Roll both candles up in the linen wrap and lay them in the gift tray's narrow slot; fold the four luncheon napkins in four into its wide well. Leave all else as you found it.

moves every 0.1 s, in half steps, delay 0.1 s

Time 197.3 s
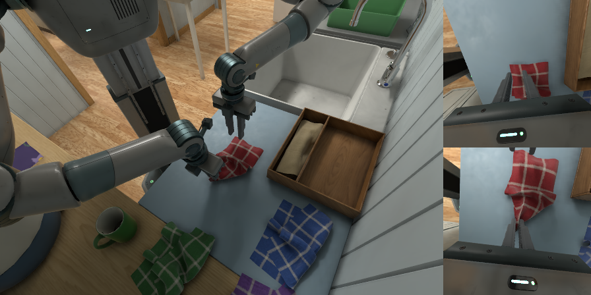C553 R475663340511598518583500445009e396574288 L495656377500600500583500445030e560572428

hold
hold
L497518503
L499536504
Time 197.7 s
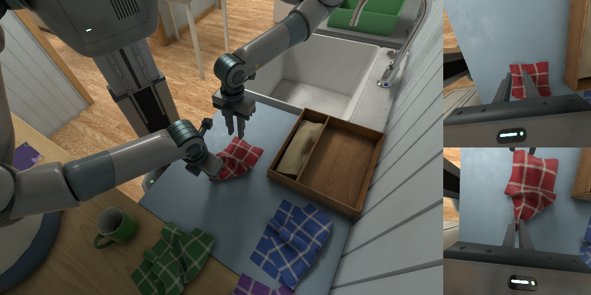C553 R475663340511598518583501445009e396574288 L495656376500600500583500445030e560572427

L500546506
L500542503
L497534503
L497528503
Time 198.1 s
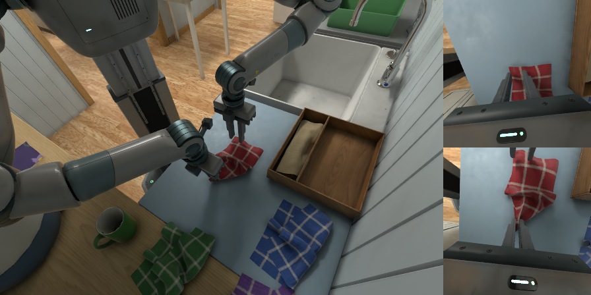C553 R475663340511598518583501445009e396574288 L496663377500600501583500445030e559575429

L499520502
L499514502e500500497
hold
hold
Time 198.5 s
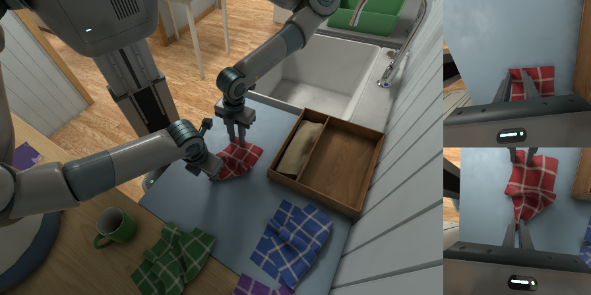C553 R475663340511598518583501445009e396574288 L496667377500600500583500445030e558576429

hold
L497500500500500500494
hold
hold
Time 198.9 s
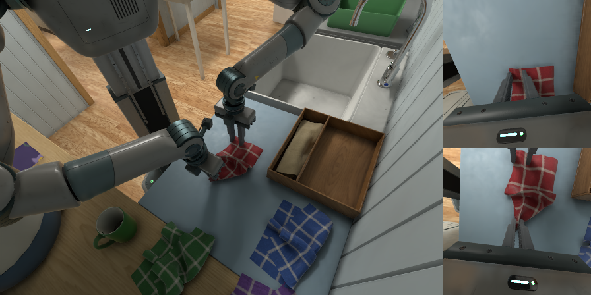C553 R475663340511598518583500445009e396574288 L496667377500600500583500445024e558576429

hold
L497500500500500500496
hold
L499502502500500500495
